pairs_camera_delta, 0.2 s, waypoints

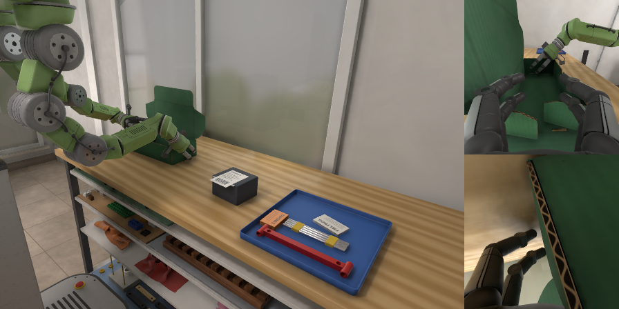R -196 -2 1335, 29 44 85, -75 -44 49, 20, tips 18 -15 143, 18 22 144, -18 23 145, -18 1 144. L -434 -129 1440, 78 32 -54, -62 27 -74, 55, tips 19 36 147, 18 -36 147, -18 -35 147, -18 40 147. Base. Camera 508, 3 -93 -36

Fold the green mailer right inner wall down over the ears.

R: position x=-5 y=+17 z=+5 rotation rx=-1.0 ry=-1.4 rz=+0.6 grip=+5 thumb thumb_x=+0 thumb_y=-4 thumb_z=+2 index index_x=+0 index_y=-1 index_z=+0 middle middle_x=+0 middle_y=-7 middle_z=-2 ring ring_x=+0 ring_y=+9 ring_z=-5 | L: position x=-2 y=+11 z=-2 rotation rx=-0.4 ry=+0.2 rz=+0.5 grip=+1 thumb thumb_x=+0 thumb_y=+0 thumb_z=+0 index index_x=+0 index_y=-1 index_z=+0 middle middle_x=+0 middle_y=-3 middle_z=+0 ring ring_x=+0 ring_y=+0 ring_z=+0 | base forward=+0 left=+0 turn_left=+0.0
